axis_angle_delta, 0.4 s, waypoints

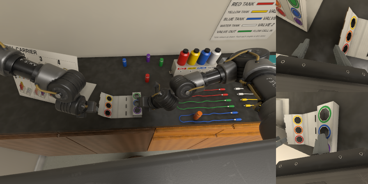R 433 -44 50, 37 53 -76, 14 -84 -52, 0. L 423 210 72, 35 6 -94, -8 -99 -9, 71. Base. Head -7 56. Camera 117 -7 643, 56 -7 -83, -12 -99 0

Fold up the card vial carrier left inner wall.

right position: 0.0 -0.2 -1.3; rotation: -0.79 0.60 0.14 1.4
left position: 0.4 1.9 -2.5; rotation: -0.85 0.04 -0.52 0.2; gripper: 7.2
base: 0.0 0.0 0.0
